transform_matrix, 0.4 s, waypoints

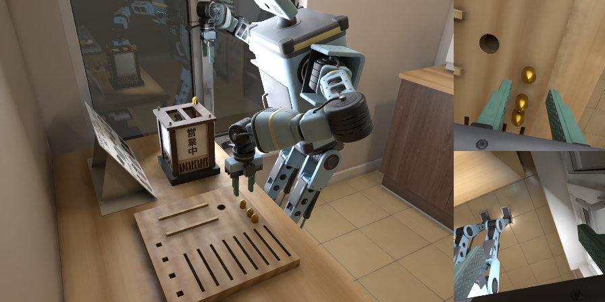R 259 -399 346, 0 0 -100, 0 -100 0, 110. L 351 337 100, 0 1 -100, -99 -14 0, 42. Base. Camera 673 1187 757, -26 -83 -49, -95 31 -1
right matrix: 1.000 -0.001 -0.001 0.259 -0.001 -1.000 0.001 -0.399 -0.001 -0.001 -1.000 0.346; gripper: 0.110
left matrix: 0.141 -0.990 0.000 0.351 -0.990 -0.141 0.011 0.337 -0.011 -0.001 -1.000 0.100; gripper: 0.042
base: 0.000 0.000 0.000

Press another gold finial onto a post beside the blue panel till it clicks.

right matrix: 1.000 -0.001 -0.001 0.258 -0.001 -1.000 0.001 -0.399 -0.001 -0.001 -1.000 0.346
left matrix: 0.141 -0.990 0.000 0.351 -0.990 -0.141 0.012 0.337 -0.011 -0.002 -1.000 0.046
